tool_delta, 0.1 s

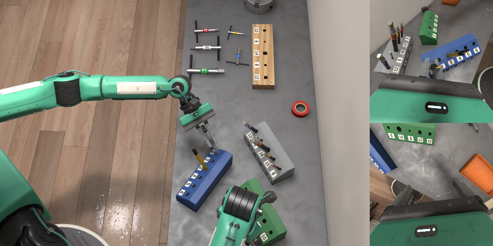R 85 1335 489, 0 100 0, 66 0 -75, 110. L 27 1464 854, 48 55 -68, -88 27 -40, 11. Camera 1573, -4 84 54, 100 4 0

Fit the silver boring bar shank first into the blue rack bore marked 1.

R500500500500500500500 L497500504500500500489
